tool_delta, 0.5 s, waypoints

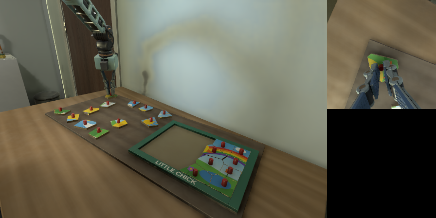R -267 296 876, 0 99 13, 100 0 0, 11. Base. Camera 1061, 2 41 91, 100 -4 0

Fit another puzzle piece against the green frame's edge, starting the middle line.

R474521457498500516489 B500500500
